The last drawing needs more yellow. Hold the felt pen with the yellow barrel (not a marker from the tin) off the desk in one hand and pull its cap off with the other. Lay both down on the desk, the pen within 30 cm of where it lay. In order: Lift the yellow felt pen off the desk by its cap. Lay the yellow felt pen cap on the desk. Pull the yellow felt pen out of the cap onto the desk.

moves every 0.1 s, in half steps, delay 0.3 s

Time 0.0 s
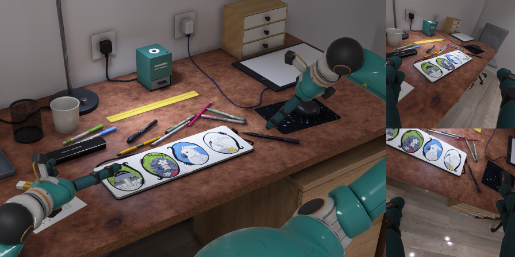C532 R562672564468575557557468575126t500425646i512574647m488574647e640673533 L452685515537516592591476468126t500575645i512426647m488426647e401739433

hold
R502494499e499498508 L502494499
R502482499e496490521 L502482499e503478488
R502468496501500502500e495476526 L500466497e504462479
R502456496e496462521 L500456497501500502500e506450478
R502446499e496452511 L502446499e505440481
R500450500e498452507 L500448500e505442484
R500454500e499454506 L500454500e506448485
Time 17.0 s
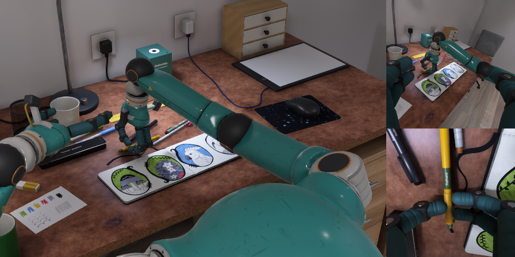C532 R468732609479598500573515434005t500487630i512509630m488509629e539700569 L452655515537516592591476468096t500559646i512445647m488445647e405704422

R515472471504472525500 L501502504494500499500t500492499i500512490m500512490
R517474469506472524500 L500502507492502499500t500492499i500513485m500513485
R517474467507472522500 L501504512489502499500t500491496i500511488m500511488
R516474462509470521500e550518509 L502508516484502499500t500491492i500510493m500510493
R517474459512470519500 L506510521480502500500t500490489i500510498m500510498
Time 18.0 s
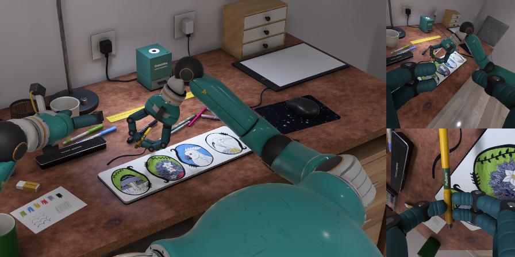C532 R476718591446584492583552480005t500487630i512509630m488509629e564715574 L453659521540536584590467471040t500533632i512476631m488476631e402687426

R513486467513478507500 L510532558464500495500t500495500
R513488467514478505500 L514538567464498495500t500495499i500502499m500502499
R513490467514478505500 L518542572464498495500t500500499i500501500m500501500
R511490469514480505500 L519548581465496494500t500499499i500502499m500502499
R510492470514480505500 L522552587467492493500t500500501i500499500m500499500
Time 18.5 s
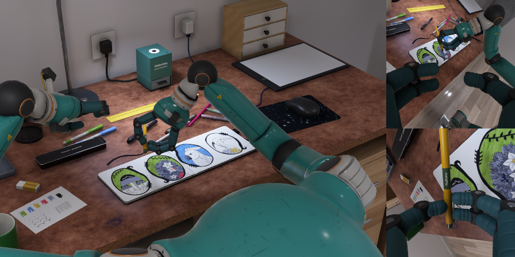C532 R480713580441580491580560509005t500487630i512509630m488509629e569718574 L456669537544562565588455485027t500523630i512478630m488478630e403679448

R509494473514480505500 L526556589470490493500
R510494474512480503500t500515489i500490495e522488509 L530556588475488494500
R510494477512482503500e522486509 L533558586480486493500
R509496478512484503500 L534558583484486492500
R507498482511484501500 L535554572488486491500
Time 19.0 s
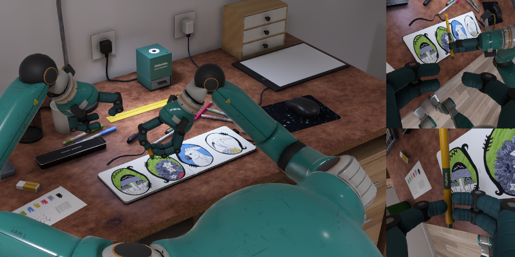C532 R482712573439579490574561529005t500487630i512509630m488509629e573717574 L462682557545576547585448503027t500522630i512479630m488479630e412679474

R505498486508486501500 L534546557491486492500
R504498489507490502500 L530536542494486492500
R503500490506492501500 L523526530496490495500
R502500496503496500500 L514516515498494497500
hold
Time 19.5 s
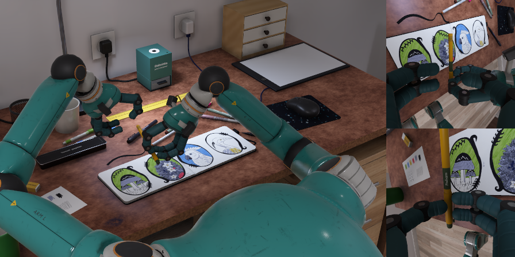C532 R484711568440579489568558545005t500487630i512510630m488509630e575716575 L471696575545579542580444521027t500522630i512478630m488478630e422682488

R500500500
hold
L501502502t500497500i500503501m500503501
L506520508t500497499i500501500m500501500
L513538513i500503500m500503500
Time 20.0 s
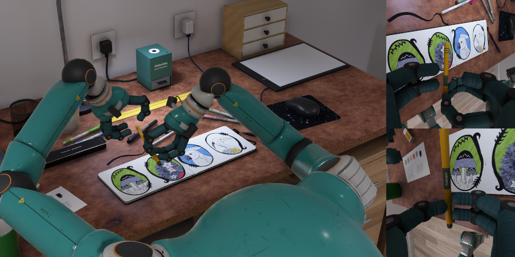C532 R485711567440579489566557548005t500487630i512510630m488509630e575716575 L474699578545579543578443525027t500522630i512478630m488478630e423683489

L515542516500498500500t500497498i500502499m500502499
L514536515t500500501i500502500m500502500
L511522511t500499499i500502499m500502499
L506512505t500499501i500503501m500503501
L502506503t500496500i500504500m500504500
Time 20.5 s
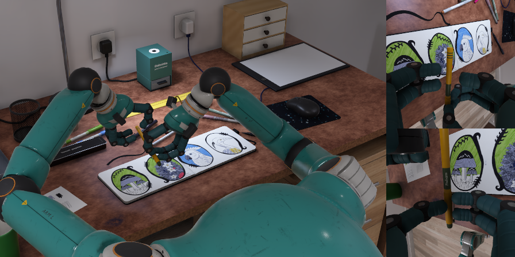C532 R485711567440579489566557548005t500487630i512510630m488509630e575716575 L476707581544579543578443525020t500519629i512481630m488481630e425687491

L501504502i500504501m500504501
L501502502t500496500i500505500m500505500
Lt500497500i500505500m500505500
Lt500497500i500505500m500505500
Lt500497500i500505500m500505500
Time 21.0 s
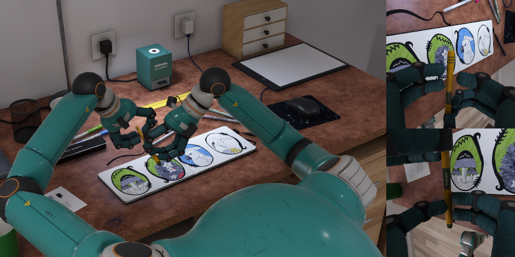C532 R485711567439579489566557548005t500487630i512510630m488509630e575716575 L477708582544579543578443525012t500515629i512486631m488486631e425688492

Lt500496500i500505500m500501500
Lt500496500i500505500m500499500
Lt500500499i500501499m500501499
Lt500496496i500505496m500505497
Lt500491493i500509494m500510495
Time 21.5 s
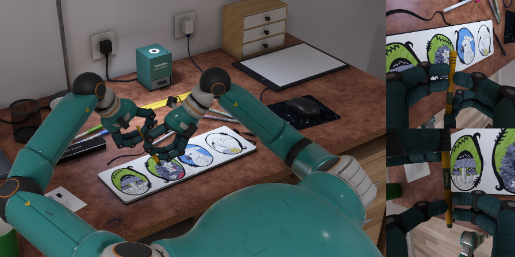C532 R485711568439579490567557548005t500487630i512510630m488509630e575716575 L477708582544579543578443525003t500511630i512491632m488490631e425688492

Rt500515488i500491496 Lt500487491i500512493m500512494
L500500500499500498500m500511494
R502502493 Lm500512494
R504502489 L501500502i500512492
R508506481 L499498506
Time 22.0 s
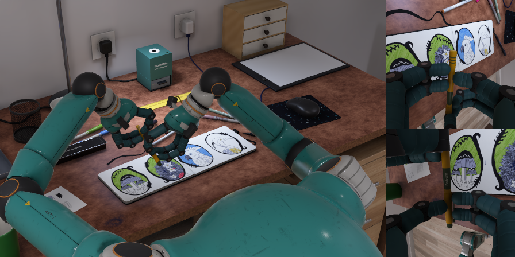C532 R485711568439579490566557548005t500487630i512510630m488509630e575716575 L477708582544579543578443525003t500511630i512492631m488491630e425688492

R514508472 L495496509t500486490
R516510465 L496496511
R523510464502500499500 L493498508500498503500
R535510480508502497500 L475500497499492506500
R548510501514504492500e543482507 L456504486497484510500
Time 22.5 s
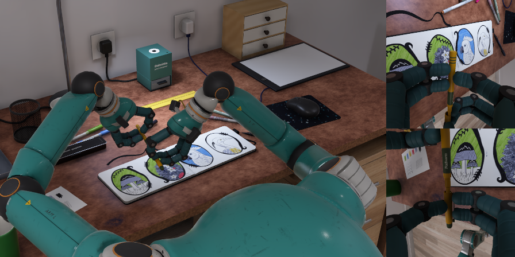C532 R488712562439579490566557548005t500487630i512510630m488509630e577718574 L477708583545579543578442525003t500511630i512492631m488492631e426688493

R552510515517504487500e554460514 L447510478495480516500
R554512524518506481500e549454515 L446514473496482524500
R554516531520506477500e547444515 L445518472495482526500
R552520535520504474500e543442513 L441526470492482526500
R551524537518504471500e539438511 L441532470488482527500
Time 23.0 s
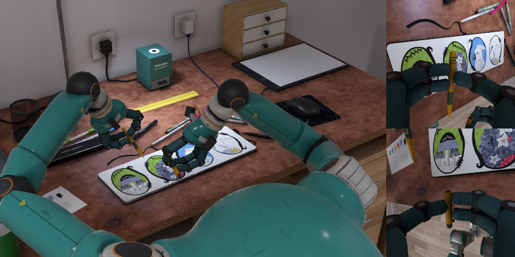C532 R500715563447585502573545552005t500487630i512510630m488509630e588712576 L466710580529584545580453537003t500511630i512492631m488492631e421685488

R549528538513504467500e526444508 L444538473482484526500
R544532537507504467500e518450507 L450544475476486521500
R537536535500502467500e506464505 L456548479471488515500
R529536528491500469500e496474505 L463548485468490507500
R521534521485500471500e489480506 L473546491467492503500
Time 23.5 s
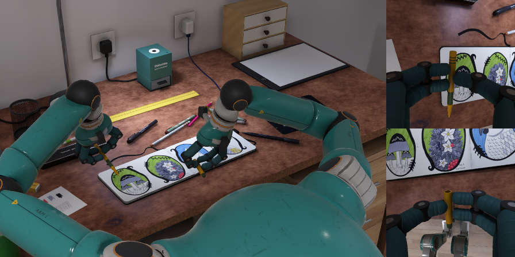C532 R515723574475595517584513553005t500487630i512510630m488509630e597697579 L449721571500594533581480555003t500511630i512492631m488492631e419682484

R515534516483500475500e479482506 L482544493466494498500
R509532511481500479500m500491496e484486505 L486540495468494497500
R506530508486500485500e490494503 L492538499476496496500
R504526505491500492500 L494532499488498497500
R501520502 L498526497494500499500
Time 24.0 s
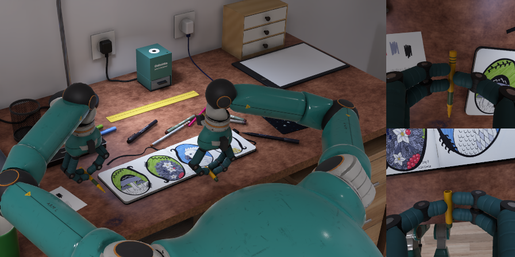C532 R520732578496600504586501552005t500487630i512510630m488509630e594692580 L443731568498600506577497563003t500511630i512492631m488492631e426683492

R500512500 L499516498
R500506500
hold
hold
R500502500 L500502500
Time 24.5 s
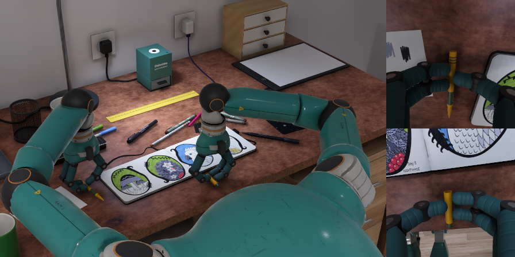C532 R520736579500600500586500552005t500487630i512510630m488509630e594693580 L442737568500600500577500564003t500511630i512492631m488492631e428685494

R500504500 L501506502
R500508500 L500508500
R500510500 L500510500
R500510500 L500510500
R500500500 L500500500
hold
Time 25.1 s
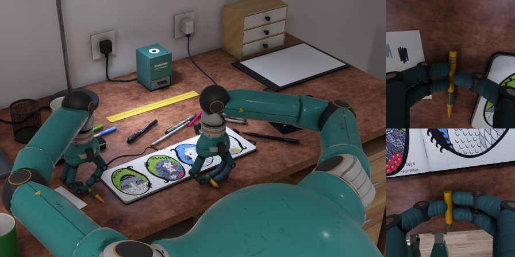C532 R520738579500600500586500552005t500487630i512510630m488510630e594694580 L442739568500600500577500564003t500511630i512492631m488492631e428686494

hold
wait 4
L500502500
L500506500
L500510500
L500512500
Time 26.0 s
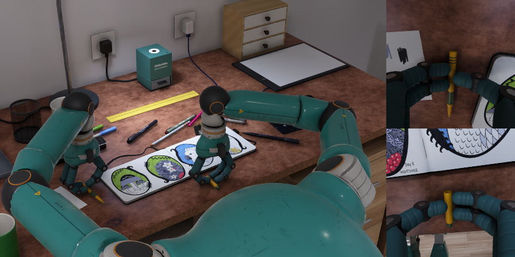C532 R520738579500600500586500552005t500487630i512510630m488510630e594694580 L442739568500600500577500564003t500511630i512492631m488492631e428686494

L500500500
hold
Li500512493m500512492
hold
hold
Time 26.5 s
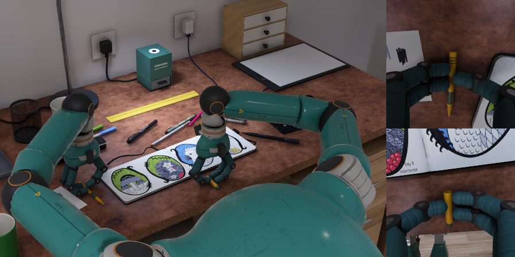C532 R520738579500600500586500552005t500487630i512510630m488510630e594694580 L442739568500600500577500564003t500511630i512492631m488492631e428686494

hold
Rt500511492i500493498m500493497 Lt500490494i500508496m500509495
Rt500503498i500498499m500498499 Lt500497499i500503499m500503499
Rt500499500i500501500m500501500 Lt500501500i500499500m500499500
Rt500497500i500502500m500502500 Lt500503500i500497500m500497500
Rt500496500i500504500m500504500 Lt500504500i500496500m500496500
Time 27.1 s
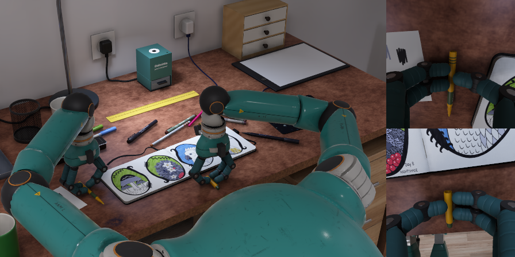C532 R520738579500600500586500552005t500487630i512510631m488510631e594694580 L442739568500600500577500564003t500512630i512492631m488492631e428686494

Rt500495500i500505500m500505500 Lt500506500i500493500m500493500
Rm500505500 Li500494500m500494500
Rt500499500
hold
Ri500501500
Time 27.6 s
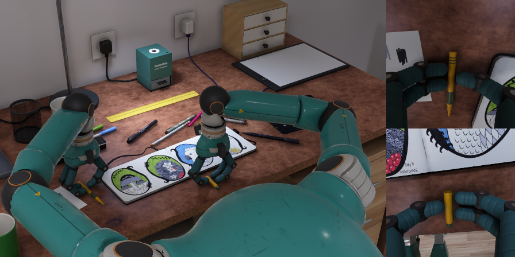C532 R520738579500600500586500552016t500482630i512515630m488515630e594694580 L442739568500600500577500564015t500518630i512485631m488485631e428686494

R500496500t500498500i500503500m500502500 L500498500t500502500i500497500m500497500
R500486500 L500486500
R500476500502500503500i500502500 L502474499504500502500
R502470499508500507500 L502468496512500503500
R502466496512500509500t500496500i500504500m500505500 L501466492521500504500t500504500i500496500m500496500
R504460495517500512500t500488500i500513500m500513500 L502462486526500508500t500512500i500488499m500488499
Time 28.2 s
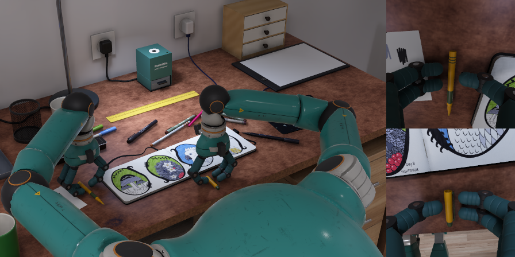C532 R520735579499600501586501552020t500480630i512518631m488518631e594692580 L442736568499600501577500564021t500520630i512482631m488482631e427685494

R505458494518500514500t500484505i500516505m500517505 L504458482530500510500t500516504i500484504m500484504
R507456492519500515500t500487504 L507456477533500510500
R505456491519500515500t500493503 L508456474532500508500t500507504
R507456490519500515500 L510456470532500508500
R508458491518500514500 L510460467532500508500t500501500
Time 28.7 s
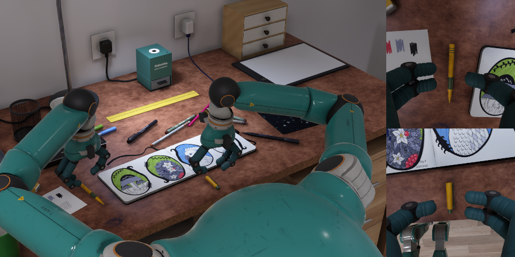C532 R521726578489598514585502552046t500468632i512531633m488531633e600687579 L443727565493597523578491563046t500532632i512469633m488469633e417682482

R508462491517500512500i500501500 L510464467529500508500t500500499
R507468490514500512500 L510470470522500506500t500500499
R507476492510500510500 L509476475518500504500t500500501
R504484495508500507500 L505482481514500505500t500500501
R502492499 L503492490
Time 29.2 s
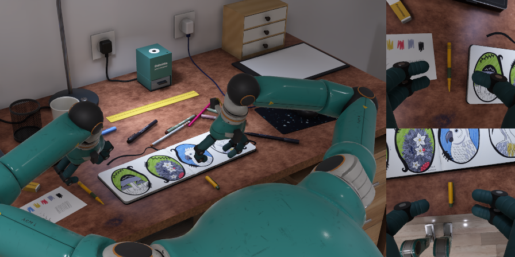C532 R523715576477592530585504553054t500464634i512535636m488536636e606681577 L445716557485586549579480559054t500536634i512465635m488465635e409680469

hold
R500500500
hold
hold
hold
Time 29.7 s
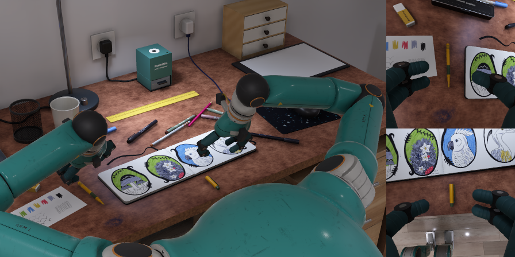C532 R524711575473590535585505553054t500464634i512535635m488536636e608680577 L446713554483581556579477557054t500536635i512465635m488465635e408680466

hold
hold
hold
hold
hold
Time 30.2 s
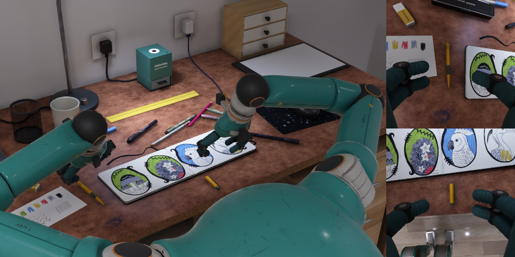C532 R524711575473590535585505553054t500464634i512535635m488536636e608680577 L446713554483581556579478557054t500536635i512465635m488465635e408680466

hold
hold
hold
hold
hold
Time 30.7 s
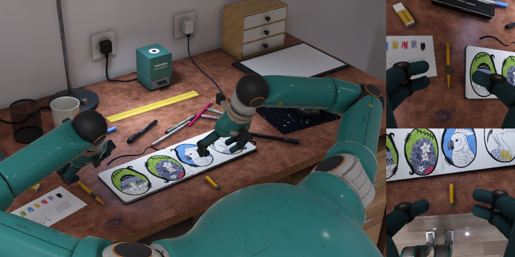C532 R524711575473590535585505553054t500464634i512535635m488536636e608680577 L446713554483581556579478557054t500536635i512465635m488465635e408680466

done
